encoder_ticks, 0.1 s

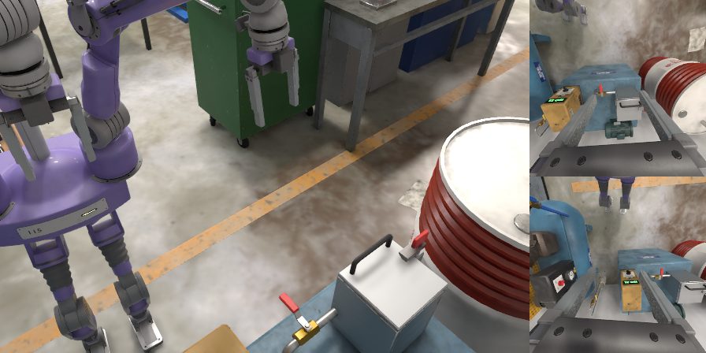R joints -31 21 47 -4 84 31, 409 60 1265, 0 0 -100, 0 100 0, 80. L joints 34 15 59 2 79 -22, 407 458 1229, 6 9 -99, -21 97 8, 80. Torso joints 302. Camera 1013 83 1717, -63 36 -68, 49 87 0
1694,2290,2584,2008,3005,2404,80,2440,2218,2716,2066,2941,1795,80,302

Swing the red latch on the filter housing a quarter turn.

1694,2290,2585,2008,3005,2404,80,2419,2219,2769,2034,2896,1914,80,302
